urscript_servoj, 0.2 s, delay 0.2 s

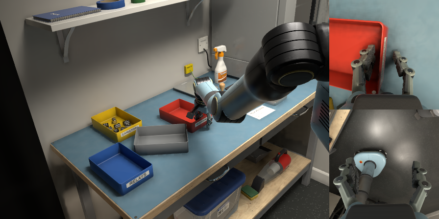R joints 29 0 86 0 -115 0, 515 -242 128, 0 0 -100, 0 -100 0, 104. L joints 40 14 43 16 -65 -54, 641 381 22, 33 -2 -94, -65 -73 -21, 40. Torso joints 635. Camera -562 444 738, 88 8 -47, 5 -100 -8
servoj([0.5121, 0.0010, 1.4965, 0.0007, -2.0061, -0.0002]) # right
rq_move(0) # right
servoj([0.6991, 0.2446, 0.7589, 0.2721, -1.1426, -0.9512]) # left
rq_move(158) # left
set_torso([0.635])

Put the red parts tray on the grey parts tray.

servoj([0.7000, 0.2446, 0.7585, 0.2713, -1.1431, -0.9509]) # left
rq_move(253) # left
